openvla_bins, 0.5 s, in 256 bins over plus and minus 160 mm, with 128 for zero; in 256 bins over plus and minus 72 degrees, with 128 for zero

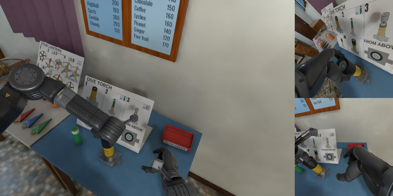R 11 231 621, -64 22 74, 56 -53 64, 41, tips 15 8 124, 15 85 126, 6 43 74, -10 40 66, -21 39 59. L -181 183 751, -7 73 68, 60 57 -56, 51, tips 15 -13 124, 24 -79 125, 6 -79 125, -10 -43 56, -22 -41 51. Base. Camera 819, 7 -74 -67

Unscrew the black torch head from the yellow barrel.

128 128 128 128 128 128 109 128 128 128 128 128 128 128 128 128 128 128 128 128 128 128 127 128 128 129 114 115 153 127 145 130 129 119 129 128 118 130 128 128 128 128 128 128 128 128 128
